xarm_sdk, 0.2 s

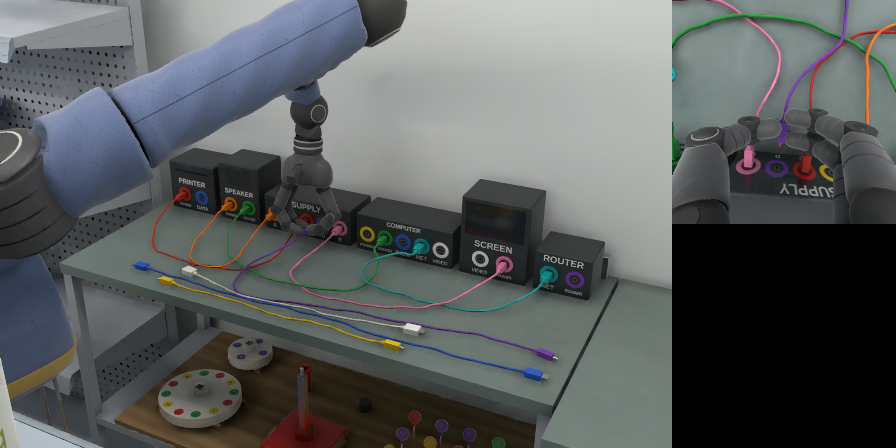R 776 -72 50, -12 -2 -99, -26 96 1, 3, tips 0 -15 159, 15 10 160, -15 12 160. Base. Camera -395 -1181 824, 68 60 -42, 65 -76 -2
arm.set_servo_cartesian([775.9, -72.0, 49.7, 179.5, -6.8, -164.6])
arm.set_gripper_position(19)
arm.move_thumb(0.0, -14.9, 158.7)
arm.move_index(15.2, 9.9, 160.2)
arm.move_middle(-15.2, 12.2, 160.4)
base.move(0.0, 0.0, 0.0)

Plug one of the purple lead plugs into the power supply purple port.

arm.set_servo_cartesian([784.9, -70.0, 51.4, 179.5, -6.8, -164.6])
arm.set_gripper_position(0)
arm.move_thumb(0.0, 7.4, 142.5)
arm.move_index(15.2, -8.7, 147.9)
arm.move_middle(-15.2, -8.2, 147.8)
base.move(0.1, 0.0, 0.0)
